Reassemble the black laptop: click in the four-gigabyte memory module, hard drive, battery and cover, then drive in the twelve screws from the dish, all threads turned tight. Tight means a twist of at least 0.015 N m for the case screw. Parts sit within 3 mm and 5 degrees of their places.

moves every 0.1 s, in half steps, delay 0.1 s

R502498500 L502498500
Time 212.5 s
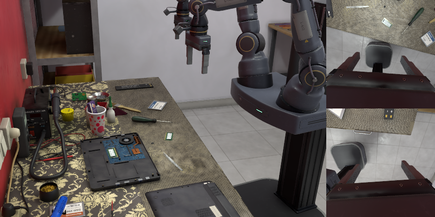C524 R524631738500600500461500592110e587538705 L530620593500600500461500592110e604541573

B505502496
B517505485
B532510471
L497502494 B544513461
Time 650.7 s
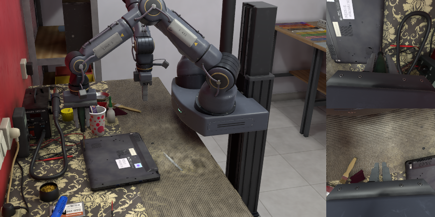C524 R480664623500600500515500401007e466563687 L427662555500600500403500476026e488564586

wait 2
L502500500
hold
L500502500
hold
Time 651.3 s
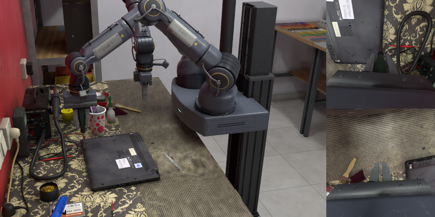C524 R480664623500600500515500401007e466563687 L427662555500600500403500476026e488564586

L502502500
L502502502
L502502502
hold
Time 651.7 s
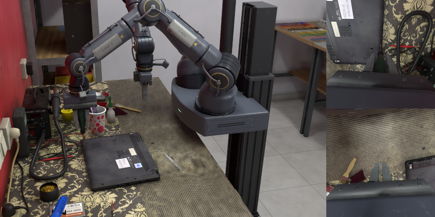C524 R480664623500600500515500401007e466563687 L427663555500600500403500476026e488565586

hold
hold
hold
hold
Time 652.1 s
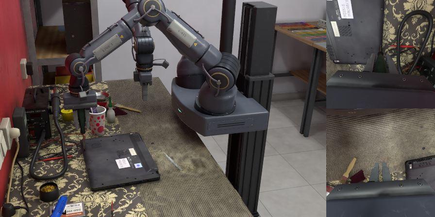C524 R480664623500600500515500401007e466563687 L427663555500600500403500476026e488565586

L502500500
hold
L502500500
hold
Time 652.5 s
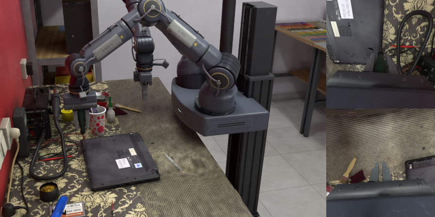C524 R480664623500600500515500401007e466563687 L427663555500600500403500476026e487565586

hold
hold
hold
L502478500
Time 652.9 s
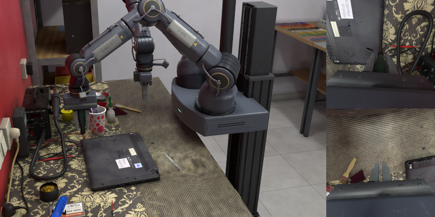C524 R480664623500600500515500401007e466563687 L427663555500600500403500476026e487565585

L504460501
L502468502
hold
hold
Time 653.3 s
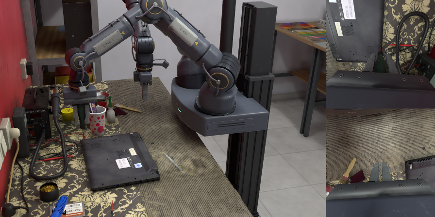C524 R480664623500600500515500401007e466563687 L427658555500600500403500476026e489562586

hold
R483502468501500504505 L502484500
R461506434499500508500 L506466497
R448508409498500512500 L514448486e518478501
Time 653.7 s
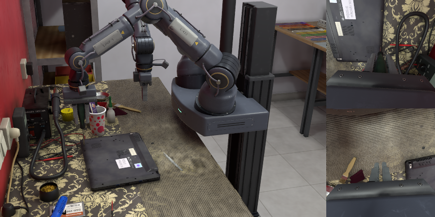C524 R477665618498600500515500401007e464565681 L427656555500600500403500476026e491561585

R447508403498502514500 L529438469
R447508401498502514505 L550454449
R447510401496502515497e487536421 L566478430
R445510402496502515500e492538424 L572494421
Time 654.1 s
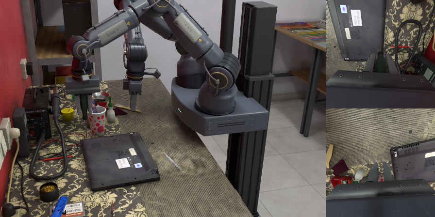C524 R465667598489599499514501401012e460572664 L435646546500600500403500476026e497554581

R444512404496502515500e497538423 L574496421
R438516407497500517500e502538425 L574498421
R433518414497500517500e502544429 L572498421
R426524421496502515500 L572498421
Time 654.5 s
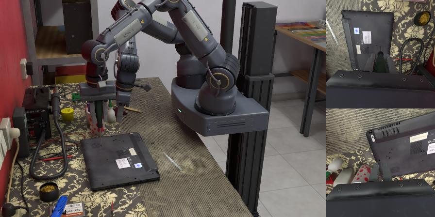C524 R452670577478598498513500401009e460581648 L450646529500600500403500476026e504549572

R420532430496502515500 L574498421
R415538441496500515500 L572498423
R415540449498500512500 L572496423
R428536455 L572496423
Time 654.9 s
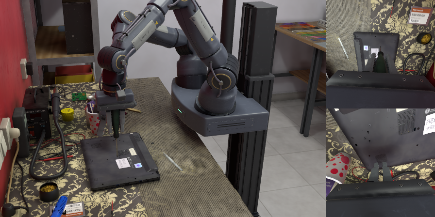C524 R435678563469595497512501401009e461593635 L466646511500600500403500476026e510547562

R449528460497500505500 L570498423
R471514474 L572498423
R490502491498500502500 L573496425
R500498502 L563496437
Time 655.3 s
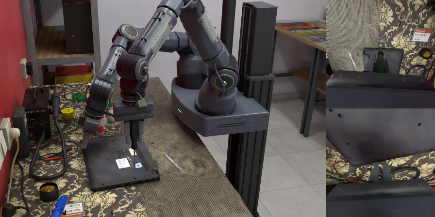C524 R425683555466594496512500401009e463600629 L481646494500600500403500476026e515547552

L547498452
L528498471
hold
hold
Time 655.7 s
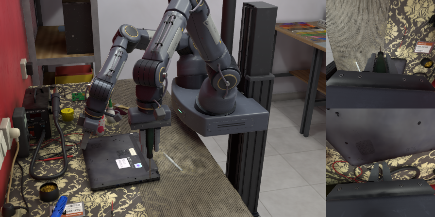C524 R425683556466594496512500401009e463600629 L489646485500600500403500476026e516548548

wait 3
L501498504
R500496502
L501496504
L501496504
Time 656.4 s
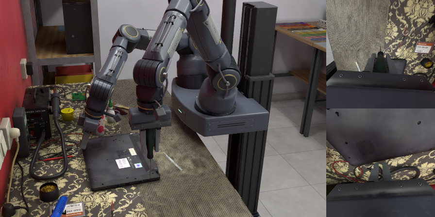C524 R425683556466594496512500401009e463600629 L489646485500600500403500476026e516548548

hold
hold
R497500496500488500500
R490500489500474500500
R486500488500468500500
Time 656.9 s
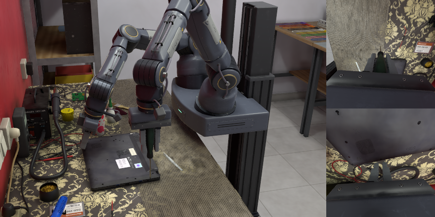C524 R424683555466594494518500402009e462601630 L489646485500600500403500476026e516548548

R488500488500468500500e489522508
R489500486498470500500
R490502489498474500500
R493510495500484500500
